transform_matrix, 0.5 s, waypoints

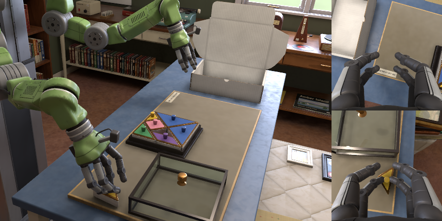R 599 -352 65, 50 7 -86, 13 -99 0, 26, tips 18 -21 147, 18 20 147, -18 12 145, -18 -13 145. L 569 318 163, 42 11 -90, 24 -97 0, 34, tips 18 25 146, 18 -25 147, -18 -25 147, -18 25 147. Base. Camera 934 -919 620, -31 83 -46, 92 38 6
right matrix: 0.857 0.130 0.498 0.599 0.112 -0.991 0.067 -0.352 0.502 -0.002 -0.865 0.065; gripper: 0.026; thumb: 0.018 -0.021 0.147; index: 0.018 0.020 0.147; middle: -0.018 0.012 0.145; ring: -0.018 -0.013 0.145
left matrix: 0.874 0.240 0.422 0.569 0.215 -0.971 0.106 0.318 0.435 -0.001 -0.900 0.163; gripper: 0.034; thumb: 0.018 0.025 0.146; index: 0.018 -0.025 0.147; middle: -0.018 -0.025 0.147; ring: -0.018 0.025 0.147
base: 0.000 0.000 0.000

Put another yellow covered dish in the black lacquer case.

right matrix: 0.861 0.130 0.492 0.600 0.110 -0.991 0.071 -0.326 0.497 -0.007 -0.868 0.126; thumb: 0.018 -0.021 0.146; index: 0.018 0.021 0.147; middle: -0.018 -0.003 0.138; ring: -0.018 0.003 0.138
left matrix: 0.874 0.240 0.422 0.569 0.216 -0.971 0.104 0.318 0.435 0.000 -0.900 0.162; gripper: 0.033; thumb: 0.018 0.024 0.147; middle: -0.018 -0.024 0.146; ring: -0.018 0.024 0.146
